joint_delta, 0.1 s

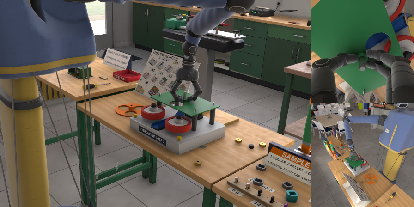R joints 90 48 -118 120 -64 -12 9, 587 -260 919, -2 3 -100, -85 52 4, 19, tips 0 -23 159, 15 19 161, -15 17 160. Torso joints 871. Base. Camera -515 -1518 1548, 55 75 -36, 81 -58 3

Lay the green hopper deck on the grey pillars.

R497500500498502497498485t500512495i500485491m500487492 B500500500
